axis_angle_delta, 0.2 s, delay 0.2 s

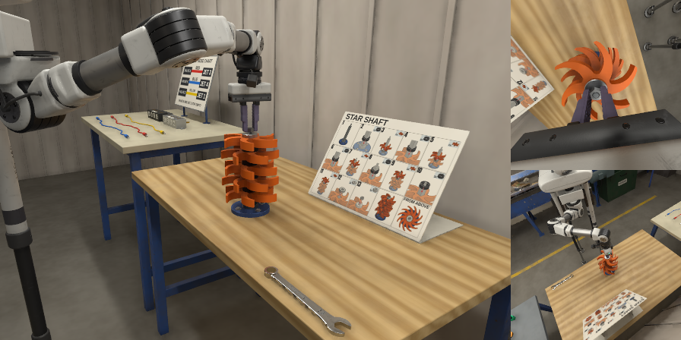R 747 124 252, 0 0 -100, -100 -4 0, 18. Base. Camera 467 -911 446, 26 92 -29, 96 -28 0

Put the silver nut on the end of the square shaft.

position: 0.1 0.1 0.0; rotation: 0.97 -0.25 0.00 0.5; gripper: 3.1
